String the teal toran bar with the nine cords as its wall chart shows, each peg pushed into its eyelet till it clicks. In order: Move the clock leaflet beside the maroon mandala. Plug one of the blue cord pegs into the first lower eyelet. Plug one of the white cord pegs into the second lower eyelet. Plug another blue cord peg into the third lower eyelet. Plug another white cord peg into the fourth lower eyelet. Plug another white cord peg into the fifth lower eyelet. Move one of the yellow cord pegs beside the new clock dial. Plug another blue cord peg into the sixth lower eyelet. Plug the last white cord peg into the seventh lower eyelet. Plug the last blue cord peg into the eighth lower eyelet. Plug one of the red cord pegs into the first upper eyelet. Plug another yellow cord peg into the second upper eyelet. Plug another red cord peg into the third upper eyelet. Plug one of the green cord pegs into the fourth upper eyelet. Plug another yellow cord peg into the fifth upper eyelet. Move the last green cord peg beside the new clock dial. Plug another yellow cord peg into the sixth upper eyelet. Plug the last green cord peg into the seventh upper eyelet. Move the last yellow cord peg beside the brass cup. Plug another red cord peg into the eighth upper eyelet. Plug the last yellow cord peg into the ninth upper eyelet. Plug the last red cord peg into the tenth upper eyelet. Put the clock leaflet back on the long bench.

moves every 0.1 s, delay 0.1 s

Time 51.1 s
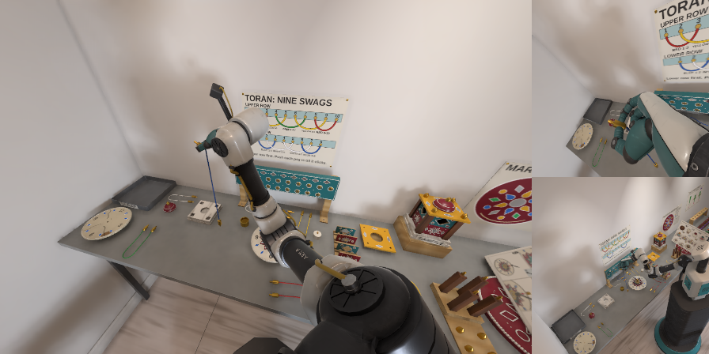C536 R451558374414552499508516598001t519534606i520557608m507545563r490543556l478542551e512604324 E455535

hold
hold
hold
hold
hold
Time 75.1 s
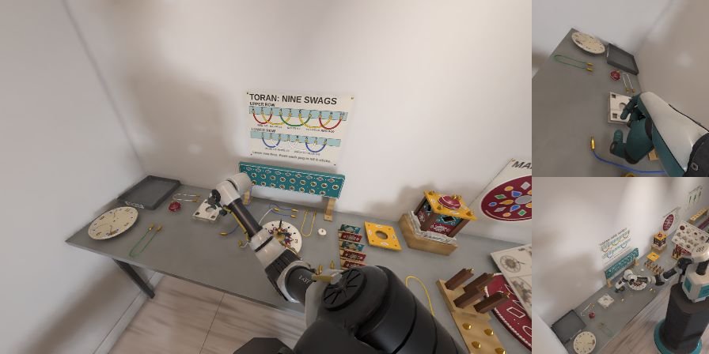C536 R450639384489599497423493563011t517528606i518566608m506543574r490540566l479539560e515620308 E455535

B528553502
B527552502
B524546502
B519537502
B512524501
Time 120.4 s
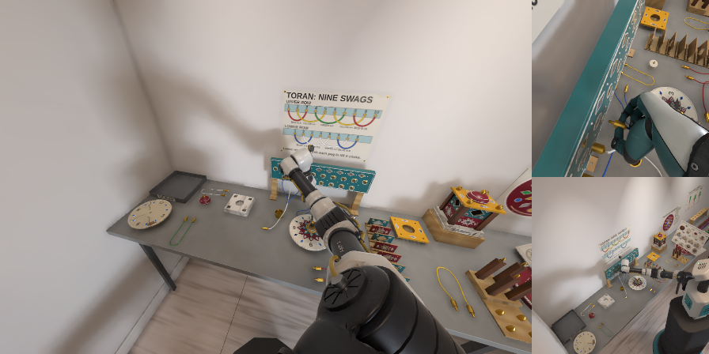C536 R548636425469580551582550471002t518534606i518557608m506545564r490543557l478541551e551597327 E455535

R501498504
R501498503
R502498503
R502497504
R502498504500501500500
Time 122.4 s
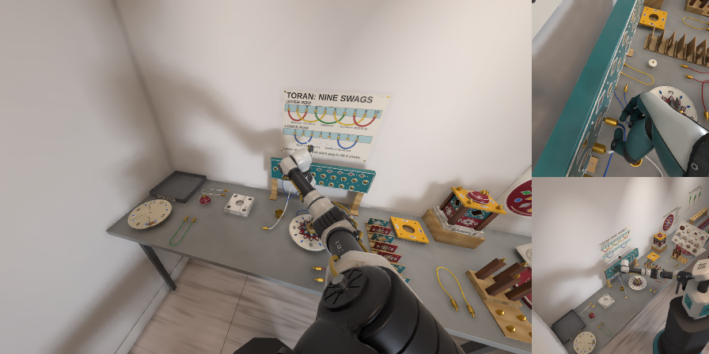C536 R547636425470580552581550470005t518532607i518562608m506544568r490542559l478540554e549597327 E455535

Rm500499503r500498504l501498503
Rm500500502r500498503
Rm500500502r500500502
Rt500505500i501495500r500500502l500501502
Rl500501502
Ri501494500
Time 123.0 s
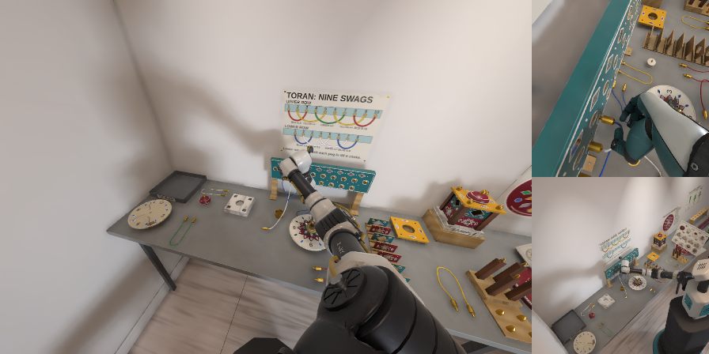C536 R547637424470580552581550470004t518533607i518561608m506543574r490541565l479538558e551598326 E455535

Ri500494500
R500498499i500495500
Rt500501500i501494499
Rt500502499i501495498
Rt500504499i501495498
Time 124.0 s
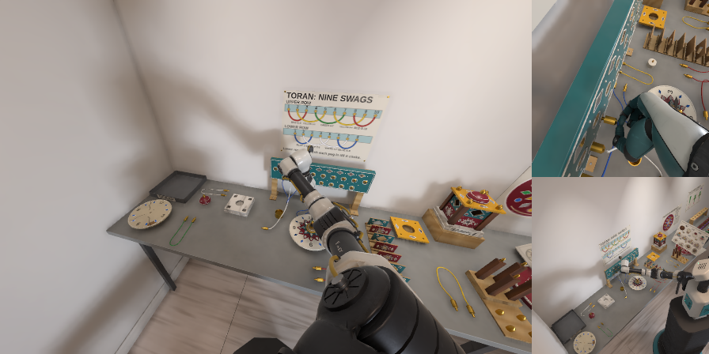C536 R547637425470580551581550470000t518538607i519551608m506543574r490540566l478539559e549597327 E455535

R502497508m500500497r500500497
Rm500500497r500500497l501500498
Rm500500497l500500498
R502497502m500500497r500500497l500500498
Rm500500497r500500497l500500498
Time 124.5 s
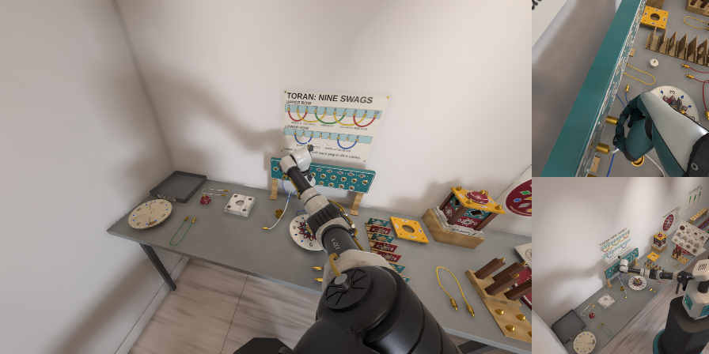C535 R548636428470580551581550470000t518539607i519551608m506543569r490540561l479539555e546596330 E455535

Rm500500497l500501498
Rm500500497r500501497l500501498
R501497501t501510494i502490493m500500499r500501499l500500499
R500498498t500502497i500499497m500500503r500500502l500500502
R500498497t500493499i499510499r500499507l500499504
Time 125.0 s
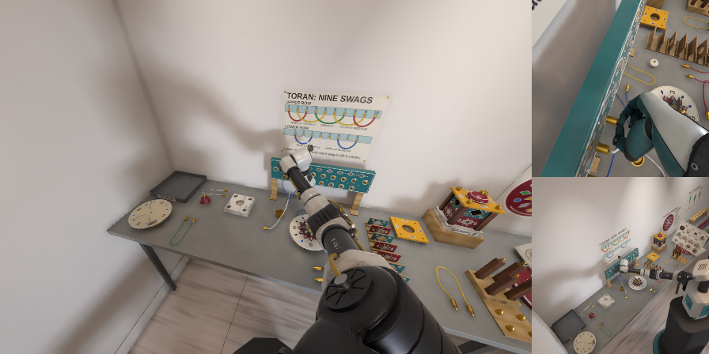C535 R548636428470580552581550470000t518539607i519551608m506543565r491541557l479540552e546596330 E455535

R500498496t500489501i498514500m500500508r500499505
R501494494500499500500t500488503i498514501l501498503
R502489489t500494501i499507501r500500502l501499503
R501485484500497498500m500500502l500500502
R495486479500493495500i500499500
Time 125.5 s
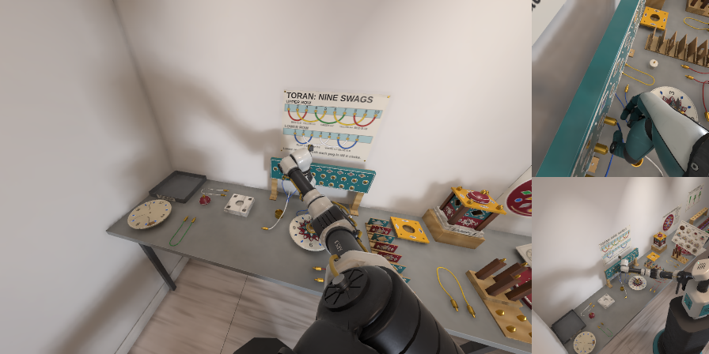C536 R547635425470580551582550471012t517527608i517566608m507543573r491540563l479538557e550597327 E455535

R486492476500486492500r499500502l500501501
R476500476500480489500
R467509476502474487500
R459517476504468486500
R455520474505465486500
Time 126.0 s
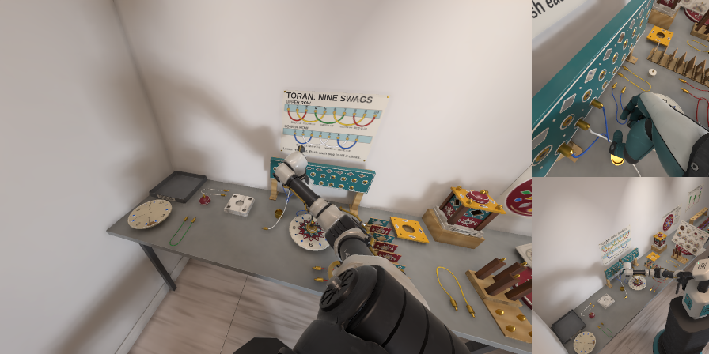C536 R540634415470584545592538492012t518528607i517566608m507543574r490540566l479539559e558602321 E455535

R455521472505465487500
R460518474506469489500
R468514479505476492500
R479508486504484495500
hold
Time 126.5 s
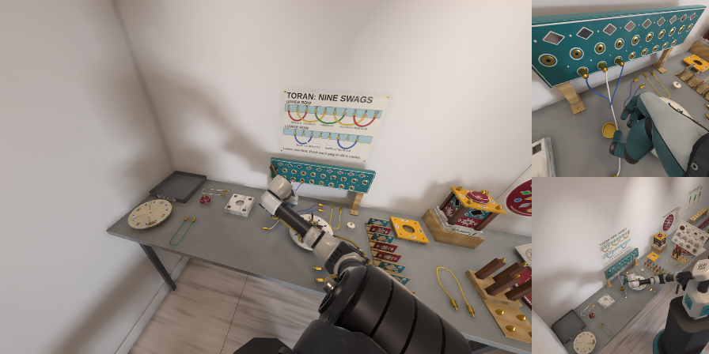C536 R521643404466587535589517543012t518528607i517566608m507543574r490540566l479539559e556615309 E455535

R497500497
hold
hold
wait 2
R499498500
hold
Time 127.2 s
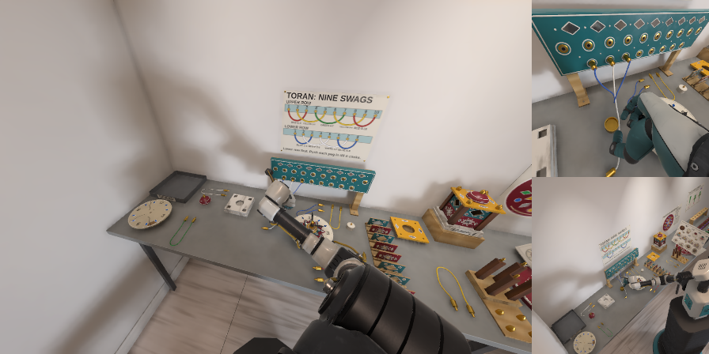C536 R518645402466588534586515549012t518528607i517566608m507543574r490540566l479539559e556617307 E455535

R499499500
hold
hold
hold
B502500501
B507500504
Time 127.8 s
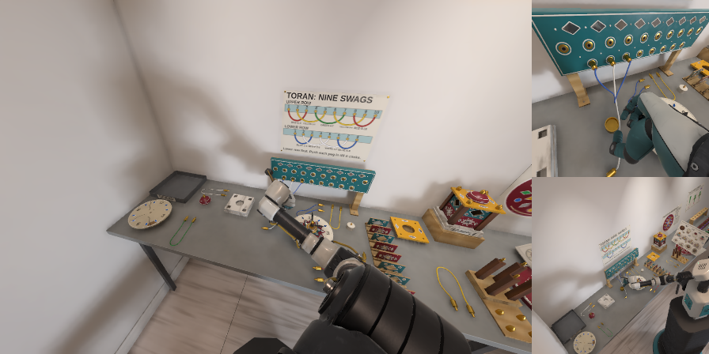C536 R518645403466588534586515549012t518528607i517566608m507543574r490540566l479539559e556617307 E455535

B514500507
B522499511
B529499515
B536499519
B541499521
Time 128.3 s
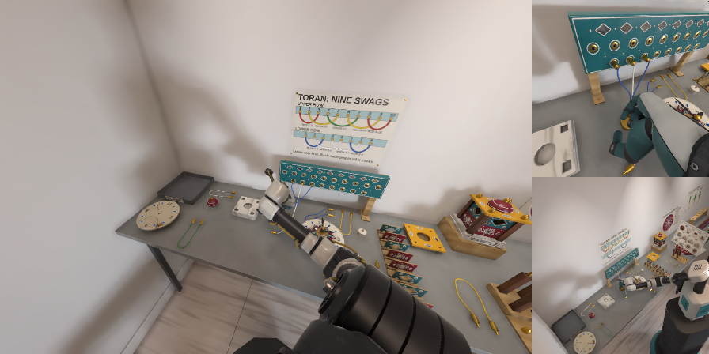C535 R517645403465587534586515549012t518528607i517566608m507543574r490540566l479539559e556617306 E455535

B545499523
B549500526
B551500527
B553500527
B552499527
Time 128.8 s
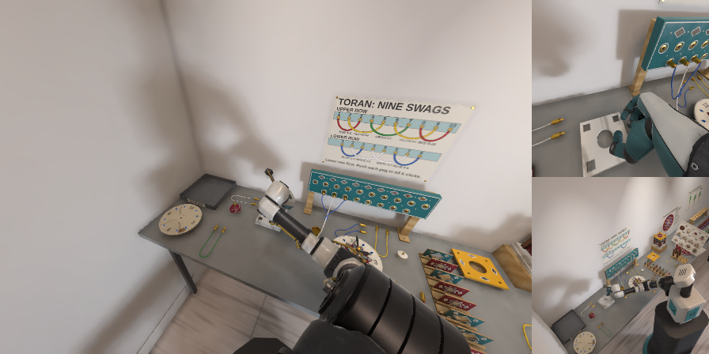C536 R518645403466587534586515549012t518528607i517566608m507543574r490540566l479539559e558617304 E455535

B550499526
B548499525
B543500523
B539500520
B532499517
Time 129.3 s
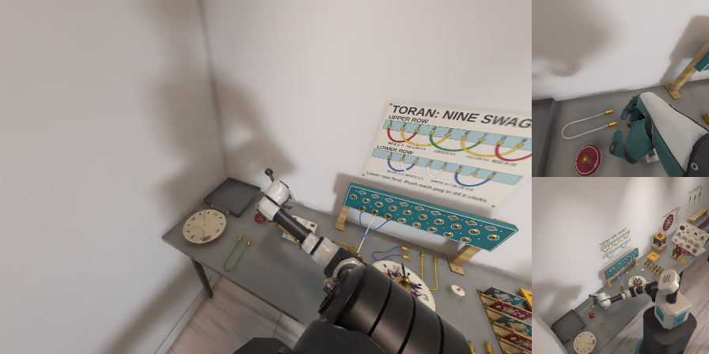C536 R518645402466588534586515549012t518528607i517566608m507543574r490540566l479539559e558617304 E455535

B526499513
B519499510
B511500506
hold
hold
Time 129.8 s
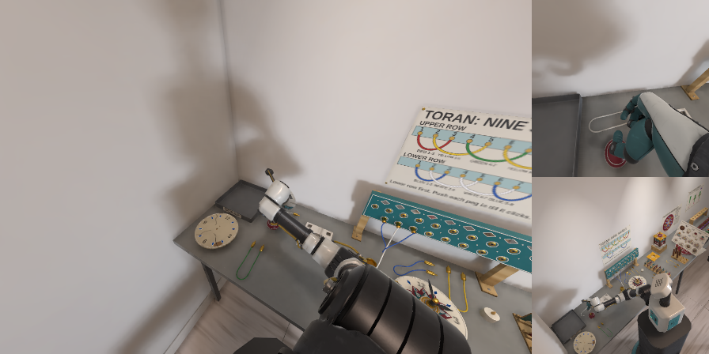C536 R518645402466588534586515549012t518528607i517566608m507543574r490540566l479539559e557616306 E455535

hold
hold
hold
hold
hold
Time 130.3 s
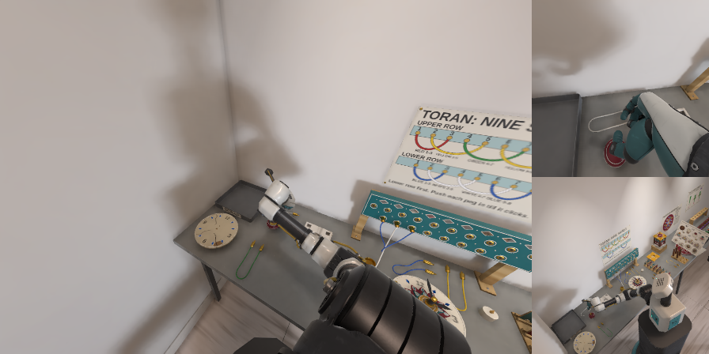C536 R518645403466588534586515549012t518528607i517566608m507543574r490540566l479539559e556617307 E455535

hold
hold
R506505498498494495500
R512514498495487490500
R521524498492479483500
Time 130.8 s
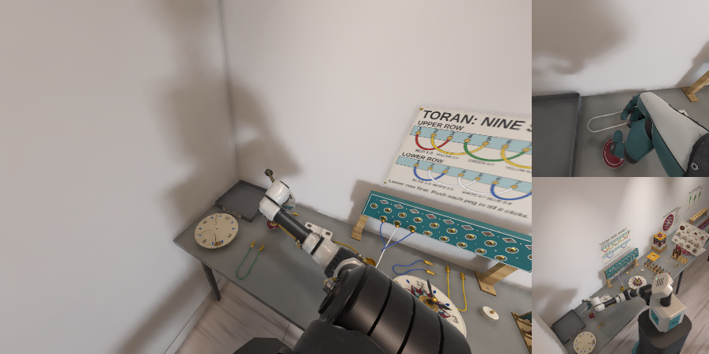C536 R519646402467589531584513552012t518528607i517566608m507543574r490540566l479539559e556617307 E455535

R526530497490474479500
R529533495490472478500
R528532494490472479500
R523526494492477483500
R518518496493482487500
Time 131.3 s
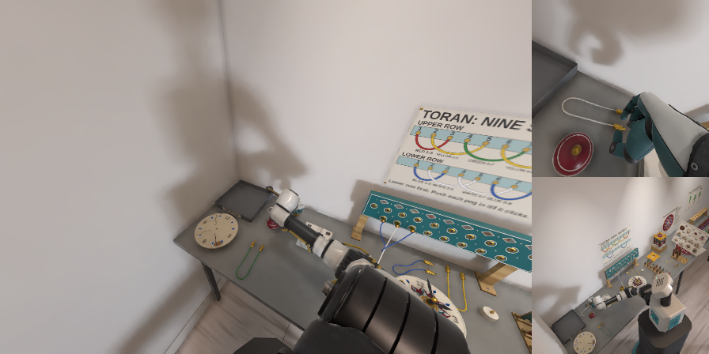C536 R532662400490599506558500582012t518528607i517566608m507543574r490540566l479539559e562615305 E455535

R510509497496490493500
hold
R500500499
hold
hold
R501505503500499500500
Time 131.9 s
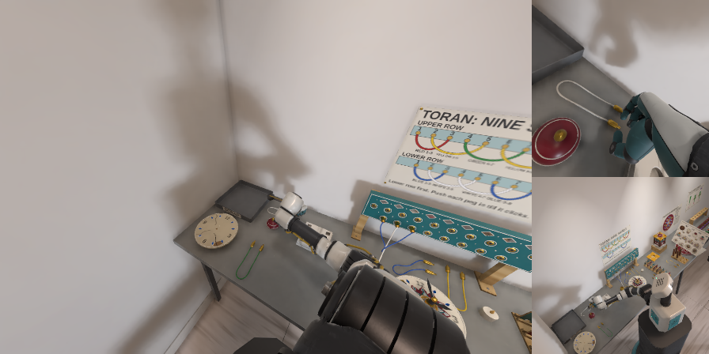C536 R536666399498600501547500588012t518528607i517566608m507543574r490540566l479539559e564615304 E455535

R502512506500497500500
R503517508500497500500
R502515506501497500500
R501513504
R501511502
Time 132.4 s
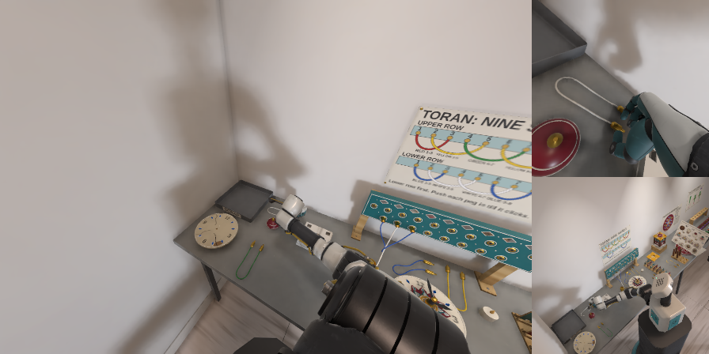C536 R537672402498600501544500590012t518528607i517566608m507543574r490540566l479539559e561616304 E455535

R500510501500499500500
R500508500
R499505499
R500504499
hold
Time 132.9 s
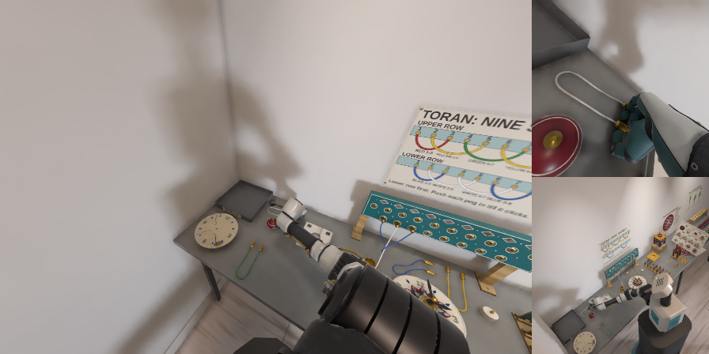C536 R538677402498600500543500590012t518528607i517566608m507543574r490540566l479539559e558618304 E455535

hold
hold
Rt500505500i501495500
hold
Ri501495500
Ri500495500
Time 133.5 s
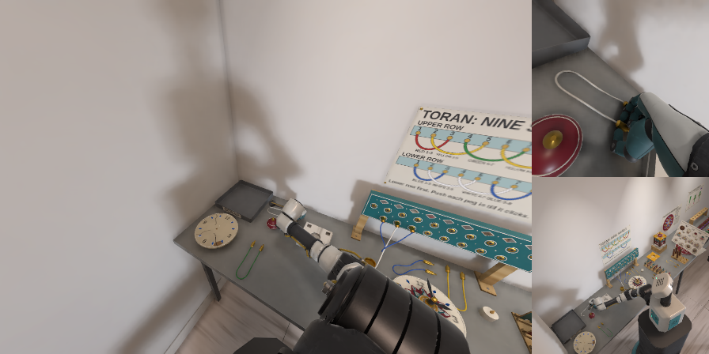C536 R538677402498600501543500590005t518532607i518561608m507543574r490540566l479539559e557618304 E455535

Rt500502499i500495500
Rt500498499i500495500
Rt500500499i500499499
Rt501504497i501496497m500500498r500501498l500500498
Rt501509496i501494496m500500497r500500497
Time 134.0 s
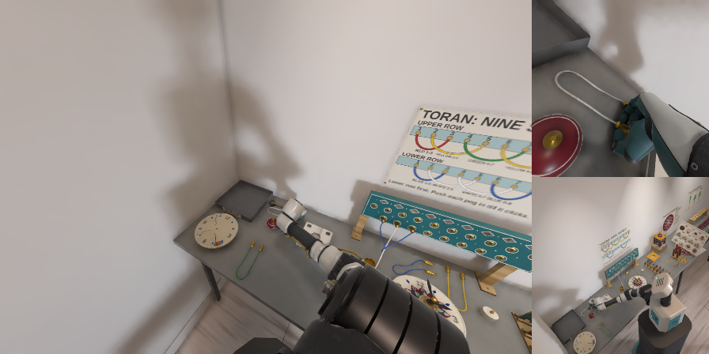C536 R538677402498600501543500590004t518531606i518557608m507543574r490540566l479539559e558618304 E455535

Rm500500497l501500497
R499491499t500508497i501492496m500500497r500500497
R499479499m500500497r500500497l501501498
R500470499500498499500i502491496m500500497l501500498
R500470497498496499500t501508497m500500497r500500497l500500498
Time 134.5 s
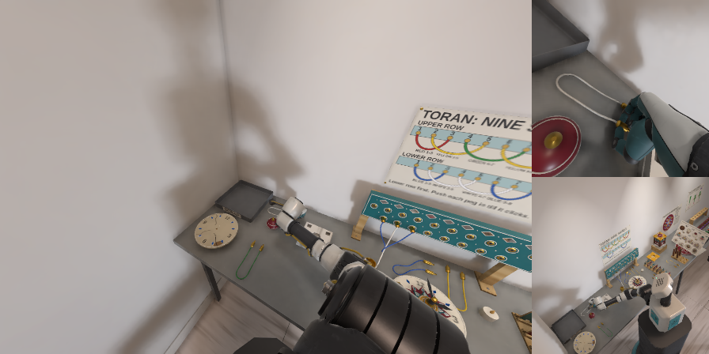C536 R538673402499600501543500590001t518534605i519557607m507543569r490540562l479540555e559617304 E455535

R500478492494490497500
R500487487490484495500m500500497r500501497l500500498
R500495482486477493500
R501499478484471492500
R500499476483467493500m500501498r500501498l500501499
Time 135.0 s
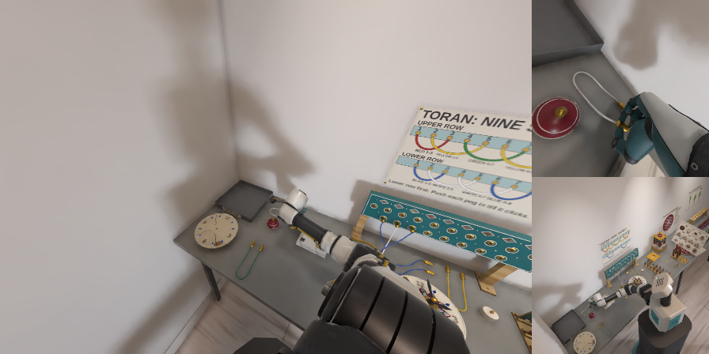C536 R538666397507599487521511597001t518534606i520557608m507543565r490540558l479540553e567611306 E455535

R500499475483467494500
R499499476484468495500
R498499477486470496500m500501499r500501499l500501499
R497499479487471497500
R496500480488471498500
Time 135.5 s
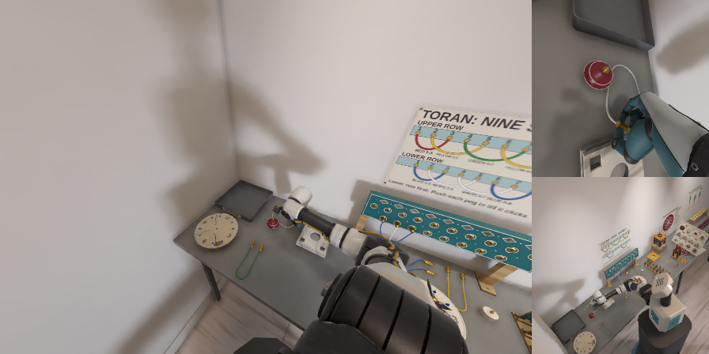C536 R539667385527592472472536589001t518534606i520557608m507545563r490542557l478541551e574605308 E455535

R496500481488472500500r499502499
R495499482489473501500
R494499483491474502500
R493499484492475502500
R492499484492474503500
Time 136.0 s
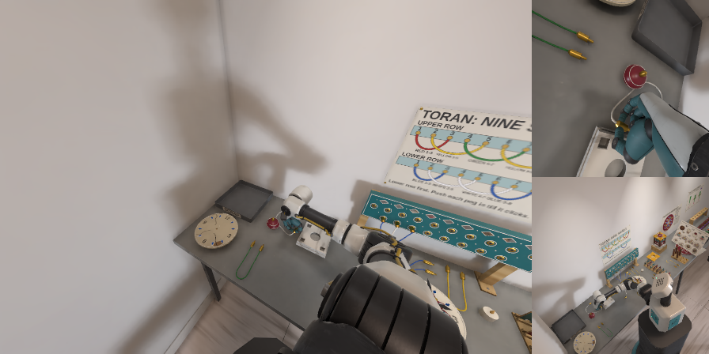C536 R537667377540587472437548561001t518534606i520557608m507545563r489543556l478541551e575602309 E455535

R491498485492474504500
R490498485492474505500
R490499485493474506500
R489499485493474507500
R489499486494474508500
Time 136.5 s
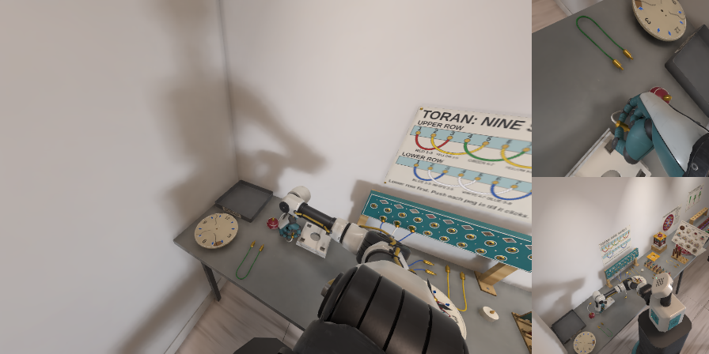C536 R533667370544587479415548523001t518534606i520557608m507545563r489543556l478541551e574602310 E455535

R488498486494473509500
R488498486495473510500
R487498486495473510500
R487498486496473511500
R487498486496473512500
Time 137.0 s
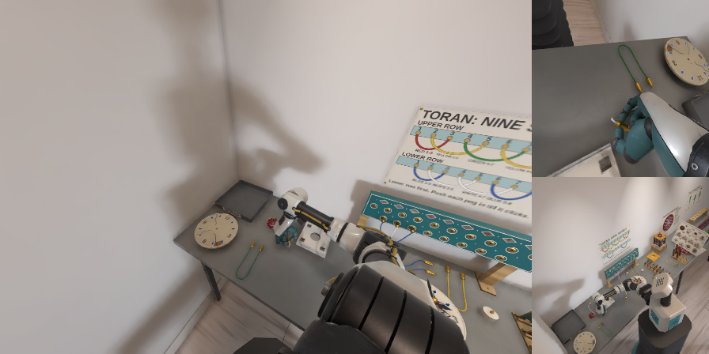C536 R527667364537592490408535479001t518534606i520557608m507545563r489543556l478541551e573603310 E455535

R488497486497473512500
R488497485497472513500
R488497484497471515500
R488498484497471516500t503508497i501491495
R489499486497473515500
